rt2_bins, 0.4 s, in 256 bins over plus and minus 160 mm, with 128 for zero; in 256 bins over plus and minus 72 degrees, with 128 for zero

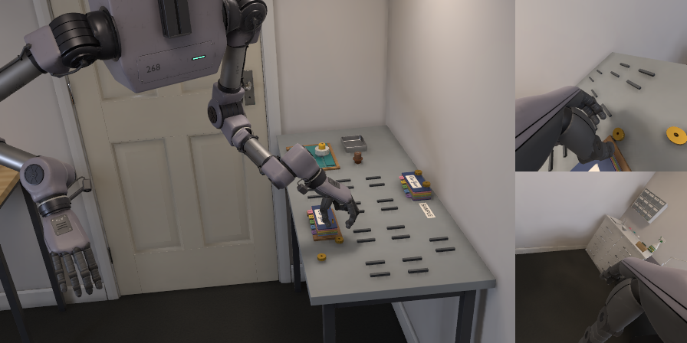R 305 -370 1029, 0 0 -100, 100 0 0, 96, tips 15 -12 123, 26 105 124, 5 106 125, -16 106 122, -40 102 103. L 285 330 861, 0 0 -100, -62 -79 0, 40, tips 15 -20 124, 23 -74 125, 5 -74 125, -11 -40 66, -27 -38 60. Base. Camera 1332 -520 1709, -78 45 -45, 53 84 -8

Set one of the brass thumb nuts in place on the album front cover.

0 128 128 128 128 128 128 0 128 128 128 128 128 128 128 128 128 128 128 128 128 128 128 132 127 109 128 128 127 167 128 126 128 128 129 128 128 129 128 128 128 128 128 128 128 128 128 128
